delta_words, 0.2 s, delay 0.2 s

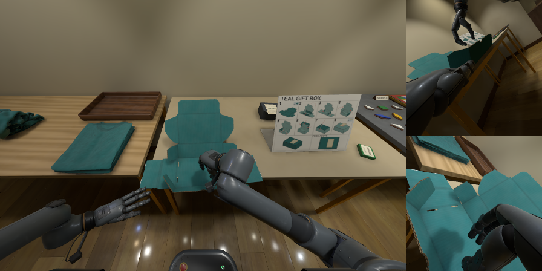R 20 496 290, 0 100 7, -55 -6 83, 32, tips 17 22 124, 26 71 125, 6 70 125, -15 70 121. L -293 639 177, 40 87 28, -74 49 -47, 27, tips 58 -103 74, 33 -140 100, 6 -153 101, -22 -144 97. Base. Head 0 45. Camera 1380, 0 71 71, 100 0 0

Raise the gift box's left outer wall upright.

R left 24 down 11 near 62 tipaway 3 cw 16 tipleft 1 close 9t500503500i500497499m500498499r500499500 L left 2 down 47 near 7 tipaway 6 ccw 12 tipright 8 close 1t499500500i500497496m500500500r500500500 B500500500
